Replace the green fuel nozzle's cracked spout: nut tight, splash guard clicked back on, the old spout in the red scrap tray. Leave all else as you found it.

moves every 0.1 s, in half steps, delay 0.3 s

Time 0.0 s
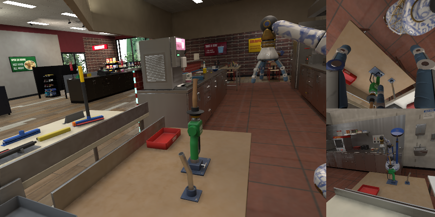C514 R625534500500600500485500401142t500418647i571541647m429541647e680514458

hold
B502501499
B508505495
B516511491
B524516487
B530520483
B536523479
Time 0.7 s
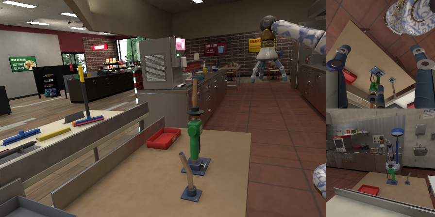C514 R623534500499600500483500401142t500418647i571541647m429541647e677514457

B541527476
B545529474
B547530473
B548531473
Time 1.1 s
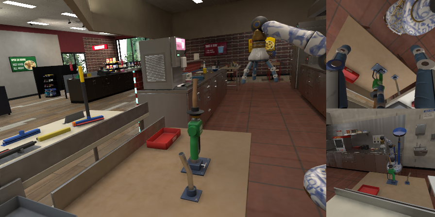C514 R609534499499600500477500403142t500418647i571541647m429541647e661514452

B547531473
B545529474
B542526476
B537524479
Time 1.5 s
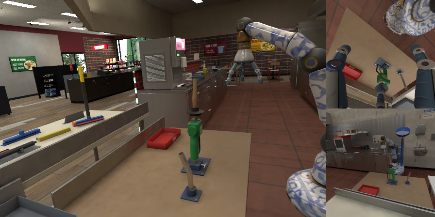C514 R594534498500600500470500404142t500418647i571541647m429541647e645514448

B531521482
B524516486
B517511490
B509506495
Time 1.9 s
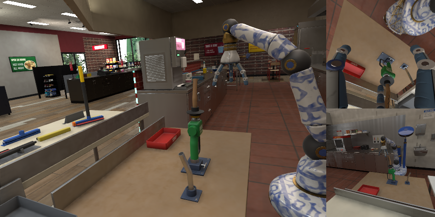C514 R577534498500600500463500407142t500418647i571541647m429541647e622514445

hold
hold
hold
hold
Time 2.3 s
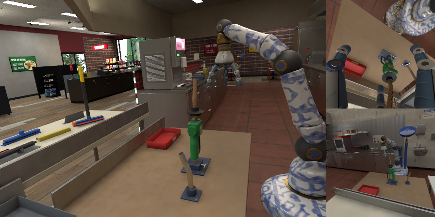C514 R573534498500600500462500408142t500418647i571541647m429541647e616514444

hold
R500494500e500494500
R500482500e500484500
R500470500e500470500
R500462500e500462500
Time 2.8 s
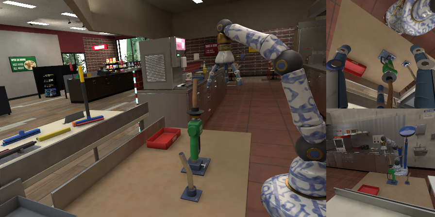C514 R573534499500600500462500408142t500418647i571541647m429541647e617514444

R500452500e495460504
R500448500e498460504
R500450500e501456502
R500452500e503454500
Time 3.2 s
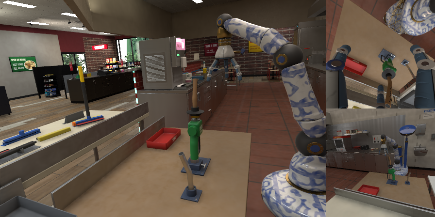C514 R573525498500600500462500408142t500418647i571541647m429541647e616507445

R500456500e500456500
R500454500e502456499
R500454500e500456500
R501456502e499456498
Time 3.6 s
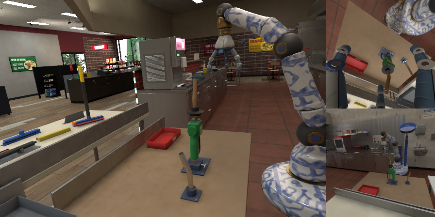C514 R573515498499600500462500408142t500418647i571541647m429541647e616497445

R500454500e500456500
R500452500e502456499
R500454500e500456500
R498456501e500456500
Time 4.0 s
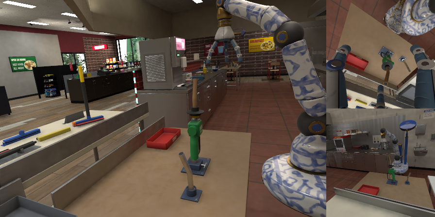C514 R573505498499600500462500408142t500418647i571541647m429541647e616487445

R500454500e500456500
R500456500e499456498
R500464500e502456496
R500474500e504462495
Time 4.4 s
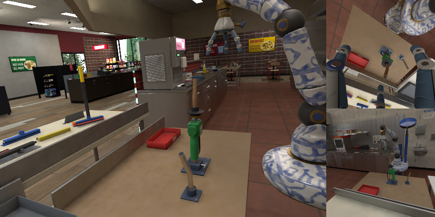C514 R573495499500600500462500408142t500418647i571541647m429541647e616477445

Re502480496
R500496500
hold
hold
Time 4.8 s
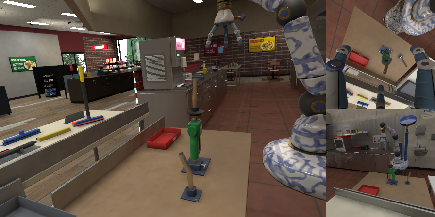C514 R573490499500600500462500408142t500418647i571541647m429541647e616470444

R500500500500502500500
R494510495498516501500t500506500i495497500m505497500
R485520489497530502500t500512500i490494500m510494500
R475532483495546504500t500511500i490494500m510494500
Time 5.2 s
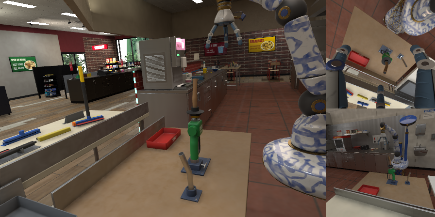C514 R573490499500600500461500408142t500418647i571541647m429541647e616470444

R470540480495558504500t500509499i491495499m509495499
R469544478494564505500t500506500i491495500m509495500
R468546476495564506500t500505500i490495500m510495500
R468546476496566508500t500506500i490494500m510494500
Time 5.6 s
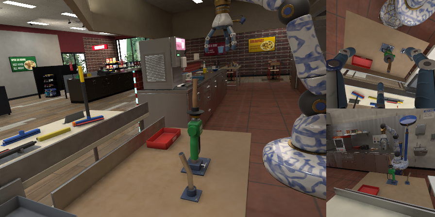C514 R568496495497600498434496425121t500431647i559534647m441534647e618469441

R468544476497566510500t500507500i490494500m510494500
R468544476499564508500t500508500i490494500m510494500
R469546478499564508500t500508500i490494500m510494500
R467546479499564508500t500508500i490494500m510494500
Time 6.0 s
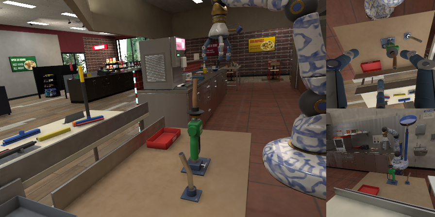C514 R561507490491600497407490465098t500439647i547527647m452527647e623467438

R467544479500566510500t500508500i496498500m504498500
R466544478501566509500t500508500i496498500m504498500
R469544478503564508500t500510500
R467544479503564508500t500504500i493496499m507496499
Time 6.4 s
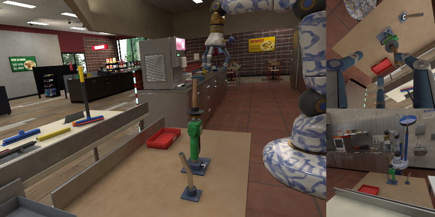C514 R554517485484599502402484512075t500449647i537521647m463521647e628466435

R467544479503566508500t500517496i477486492m523486492
R466544478505566506500t500504500i501500500m499500500
R465544479506564508500i506504501m494504501
R465542479508564507500i512507503
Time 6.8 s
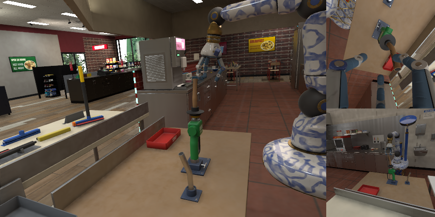C514 R547527481483598513420479556055t500459646i528516645m472516645e628466433

R466542480506566505500m495503501
R464542482508566504500t500499500
R464542482508566504500
R465540483507564502500
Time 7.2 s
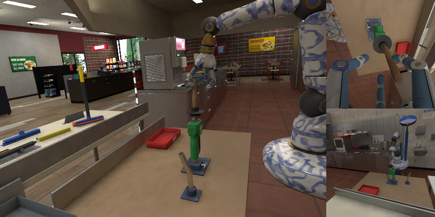C514 R540535477487596523451473583062t500461647i533519646m467519646e625467433

R465538486508564501500
R470536490510564500500
R475534493507562500500
R486524501506550501500
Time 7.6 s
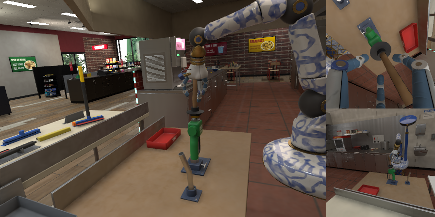C514 R532545473501594533501467594064t500460647i534520646m466520647e609470431

R492514503504536499500
R500504503503518500500
hold
R501500502500500500500
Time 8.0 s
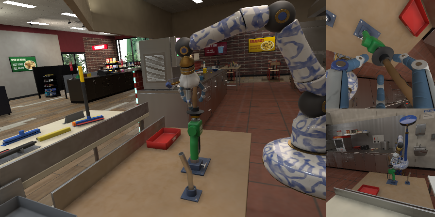C514 R529551473514593534535463586064t500460647i534520646m466520647e597476430

R500500500
R501502502t500503500i498499500m502499500
R508508514498500501500t500505500i496498500m504498500
R516514528495500504500t500505500
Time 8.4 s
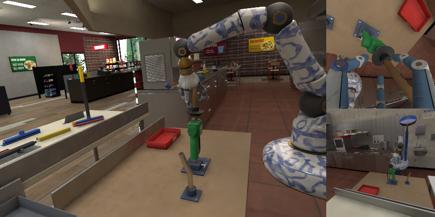C514 R529551473515593534537463585064t500460647i534520646m466520647e596476430

R519520536492500503500t500505500i496498500m504498500
R518522534494500502500t500505500i496498500m504497500
R511522522497500502500t500505500i496498500m504497500
R506520508t500505500i496498500m504498500
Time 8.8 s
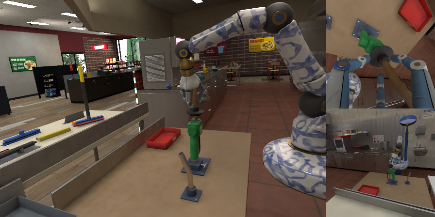C514 R532554478514594531538466586054t500466647i531518646m469518647e597475432

R501514502t500505500i496498500m504498500
R500512500t500505500i496498500m504498500
R500508500t500505500i496498500m504498500
R501508502t500499500i496497500m504498500
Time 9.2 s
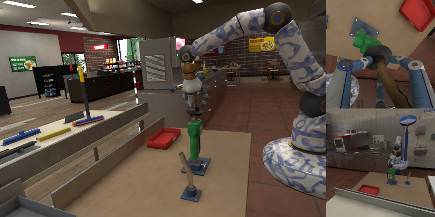C514 R533558481513595530538467586043t500472647i526515646m474515647e597475433

Ri496497500m504498500
Ri501500500m504498500
Rt500503500i494497498m506497498
Rt500514495i480489490m519489490
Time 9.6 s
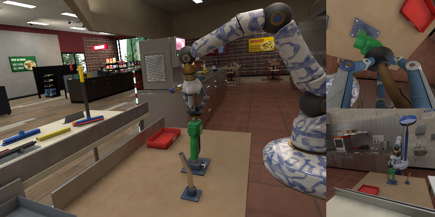C514 R533559480513595530539468586035t500476646i523513647m478513647e597475433

Rt500524488i468482479m530482479
Rt500527485i465480475m534481475
Rt500526486i466481476m533482476
Rt500525487
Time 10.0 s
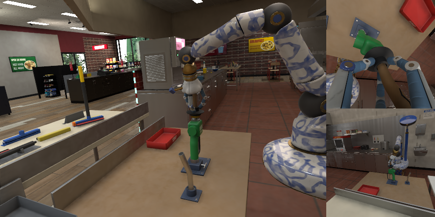C514 R533559480513595530539468586031t500477645i521512646m480511646e597475433

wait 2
R501492504
R501484504
R500476503
R501470502
R501474502
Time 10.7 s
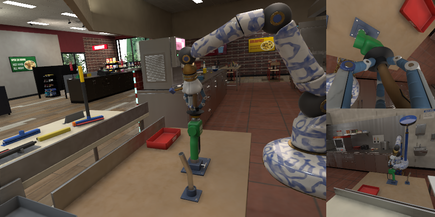C514 R533559480513595530538468587030t500478645i521511646m480510645e597475433

R500476500
R500484500
R500494500m533484477
hold
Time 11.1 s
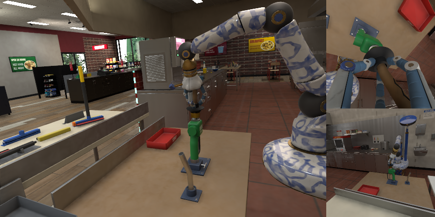C514 R533553481513595530538468586029t500478645i521512645m480510645e599475433

hold
R501482502486500505500t500523488i469483479m531486480
R504464505472500513500t500519491i472485484m528488484
R508448514461500518500t500517492i475487486m525490486
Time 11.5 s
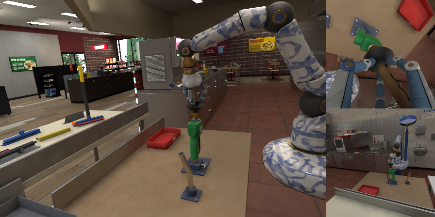C514 R533552481513595530538467586029t500478645i521512646m480510645e599475433

R509438519459500518500t500515494i477488488m523491489
R509432523471500514500t500514494i479489489m521492490
R510428525483500507500t500513495i480489490m520492491
R511424522i481490490m519493490
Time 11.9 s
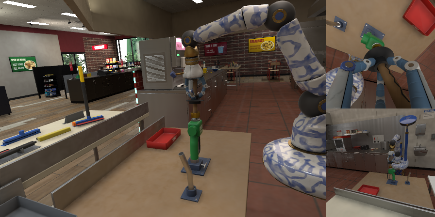C514 R534544482504600509540490591030t500478645i521512646m480511645e602473437

R511426522t500512495i481490491m519493491
R511426522m518493491
R512432526500502500500i482491491
R519458546503512498500
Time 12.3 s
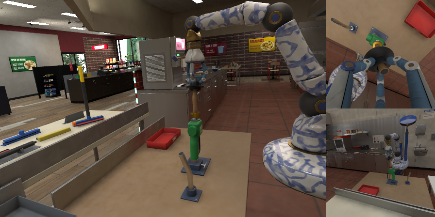C514 R536526487499600498540502591030t500478645i522512646m480511646e603474443

R527494567506520495500t500511495m517494492
R533542572510524493500
R534584564511524495500
R533608548509522496500
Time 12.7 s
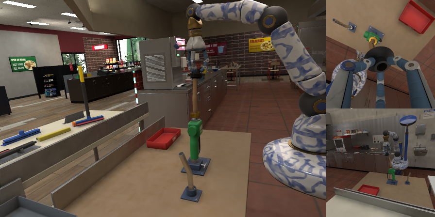C514 R539516494500600499545501589031t500478645i522512646m480511646e601475446

R530616535508520494500
R527620523508518494500
R526622516508516494500
R525624511508516494500
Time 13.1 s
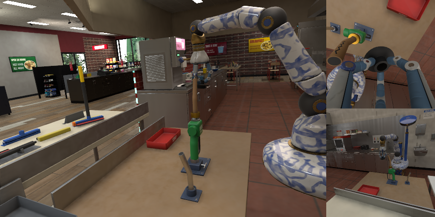C514 R547538508505600506561493579031t500478645i522512646m480511646e602475447

R524624510508516494500
R524622510508516494500
R525622507506516495500
R524622505506514495500
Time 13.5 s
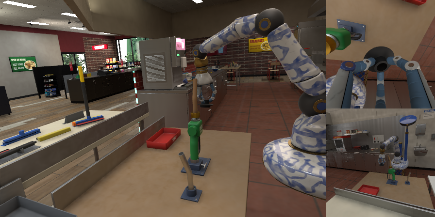C514 R552565511510599510570486570031t500478645i522512646m480511646e598477448

R522622506505514494500
R522622506507516492500
R519622506507516492500
R514612505505514494500
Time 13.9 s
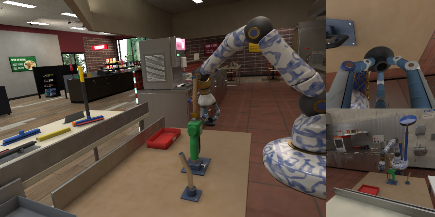C514 R558591513516598512577480561031t500478645i522512646m480511646e588485451

R511598505505512494500i482492492
R507572502505508496500
R503546500
R500532500501502502500
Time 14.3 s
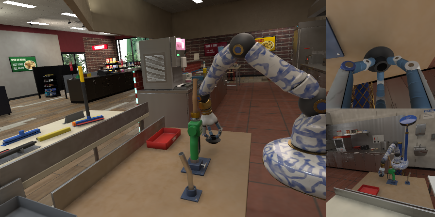C514 R561616515523596514582473551031t500478645i522512646m480511646e576498456

R500524500
R499514498500500500500
hold
hold
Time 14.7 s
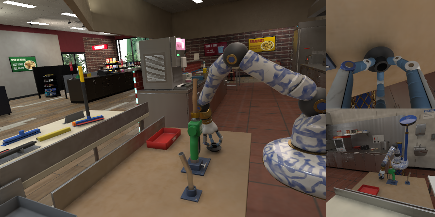C514 R561624515524596515583472549031t500478645i522512646m480511646e572503458

hold
Rt500505498i491495497m509497497
R500500500t500499500i499500500m501500500
Ri501500500m499500500
R502498499t500498500i501501500m499500500
R502496499t500498500i501501500m499501500
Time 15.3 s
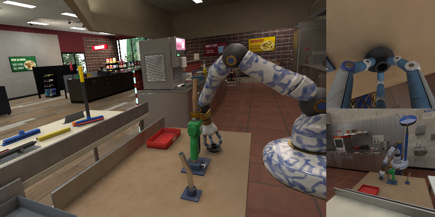C514 R561624515524596515582472549031t500478645i522513646m480512646e572503457

R500492500t500497500i502501500m498501500
R500478500t500491501i507504500m492505500
R503462498t500485501i512506500m487507500
R516444481500498500500t500486501m488507500
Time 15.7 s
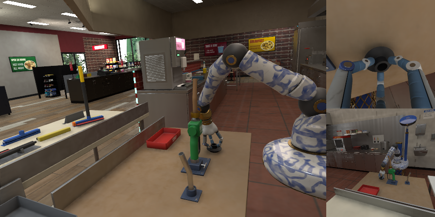C514 R561624515524596515582472549037t500475645i524514647m477513646e572503457

R529432462500496497500i507504500
R540422439502494496500
R542416422502494496500i501501500
R536416410500494497500t500499500
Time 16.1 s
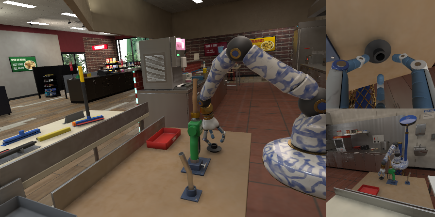C514 R565612511524596516581471550065t500460646i535520647m465520646e577494452

R525418405499494496500
R511420403501494494500
R498422400501496494500
R480424401501496494500
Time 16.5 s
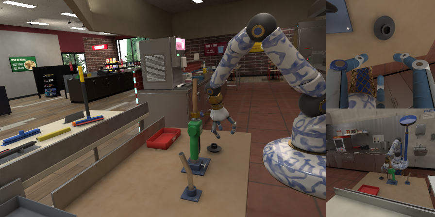C514 R572597495524595518579470554067t500459646i536521647m464521646e589481439

R462426404502496493500
R441430412502496493500
R422436423501494494500
R403442442501494494500
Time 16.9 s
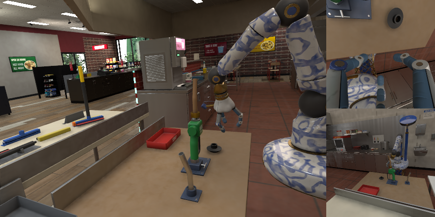C514 R569578471526594521575467556068t500458646i536521647m464521646e610470427

R390448461502496493500
R382454492504496495500
R383460519504496495500
R396470551504494495500
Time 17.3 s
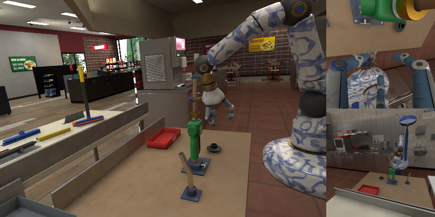C514 R550565459529593524572462559068t500458646i536521647m464521646e602473422

R417480573504494495500
R456494572505496496500
R490504557503496498500
R504504532
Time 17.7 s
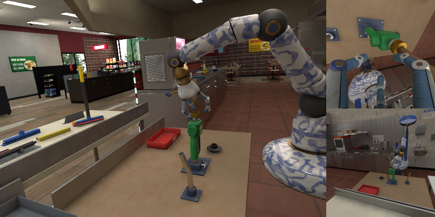C514 R528558468532591527568458560068t500458646i536521647m464521646e583485423

hold
hold
hold
R509512509500502500500t500505500i496497500m504498500
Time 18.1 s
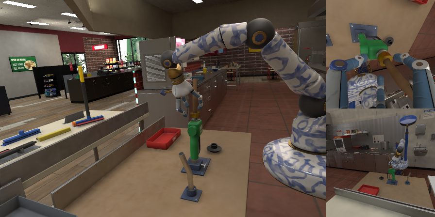C514 R527559475532590529567457561068t500458646i536521647m464521646e580487426

R519524519500504500500
R524528522500504500500t500505500i496497500m504498500
R523528521500504500500t500504499i494497499m506497499
R516522515t500515496i480489493m519489494
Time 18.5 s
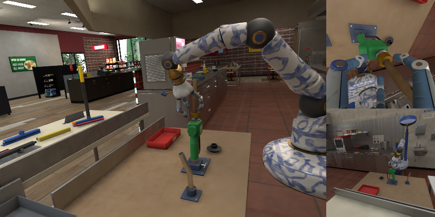C514 R529561477533590529567456560062t500462646i534519647m466520646e580487426

R511516509t500504499i495497499m504497499
R505508504t500496501i505503501m496502501
R503504500t500492502i507505502m494505502
Rt500494502i506504502
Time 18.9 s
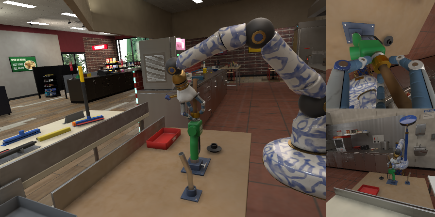C514 R532566481533590528569456558042t500471644i525514645m474514645e581486427

Rt500498501i502502501m498501501
Rt500502500i497499500m502499500
Rt500506500i495497500m504497500
Ri495497500m504497500
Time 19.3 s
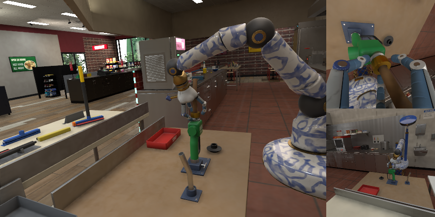C514 R533567481533590528568456558057t500463647i532518647m469518646e581486427

Rt500505500i495497500m504498500
Rt500505500i495497500m504498500
Rt500501500i495497500m504498500
Ri499499499m504498500
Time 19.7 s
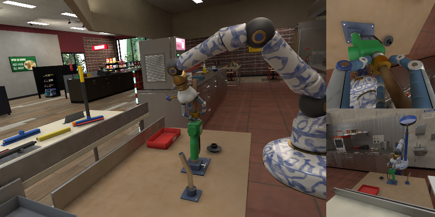C514 R533567481533590528568456558047t500469647i527516647m473516647e581486427

Rt500508497i490494496m508495497
Rt500525490i472484485m526485486
Rt500537480i458476469m539477470
Rt500539476i455475462m543476464
hold
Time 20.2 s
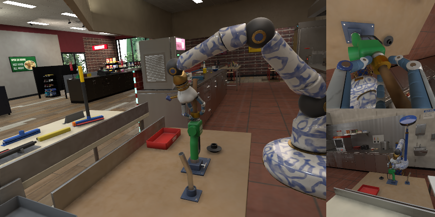C514 R533567481533590528568456558042t500470647i525514647m476514647e581486427

Rt500536478i455474462
Rt500535479i455474461m543479465
R502496503502502499500t500534480i455473461m544479465
hold
